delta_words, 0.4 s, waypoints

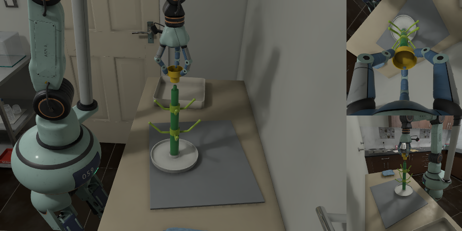R 7 414 893, 1 100 1, 94 -1 33, 47, tips 0 -31 145, 28 16 146, -28 17 146. Base. Camera 818, 0 56 83, 100 0 0

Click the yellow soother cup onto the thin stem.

R right 1 down 20 near 1 tipaway 0 close 16t500532484i462478475m538475474 B500500500
